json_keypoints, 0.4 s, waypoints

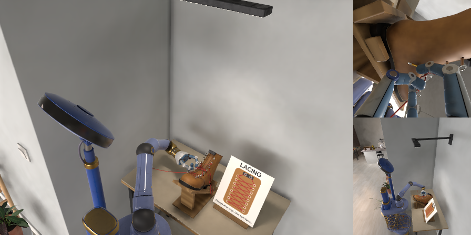R 518 27 953, -16 -98 -11, 0 -11 99, 20, tips 0 18 112, 16 9 133, -15 9 133. Base. Camera -517 -618 2174, 65 50 -57, 62 -79 2
{"arm": {"points": [536.9, 145.0, 966.5, 517.7, 29.5, 933.4, 517.9, 25.0, 972.8], "thumb": [0.0, 17.8, 112.3], "index": [15.5, 8.9, 132.6], "middle": [-15.2, 9.1, 132.7]}, "base": [0.0, 0.0, 0.000]}

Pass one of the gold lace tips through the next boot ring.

{"arm": {"points": [539.4, 135.6, 967.6, 520.3, 20.5, 931.9, 520.5, 15.3, 976.6], "thumb": [0.0, 26.8, 98.8], "index": [15.3, 8.3, 133.0], "middle": [-15.8, 8.9, 132.8]}, "base": [-0.2, -0.1, 0.000]}
